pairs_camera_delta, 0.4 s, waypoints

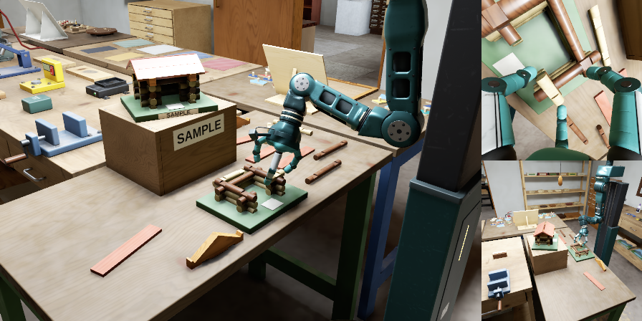R 85 23 1234, -26 74 62, 23 -58 78, 86, tips 0 -52 153, 44 25 153, -44 26 153. Base. Camera 648, 1 -90 -44

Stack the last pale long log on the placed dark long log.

position x=+11 y=-34 z=+2 rotation rx=-0.6 ry=+1.8 rz=+4.5 grip=-1 thumb thumb_x=+0 thumb_y=+3 thumb_z=+0 index index_x=-2 index_y=-1 index_z=+0 middle middle_x=+2 middle_y=-1 middle_z=+0 | base forward=+0 left=+0 turn_left=+0.0
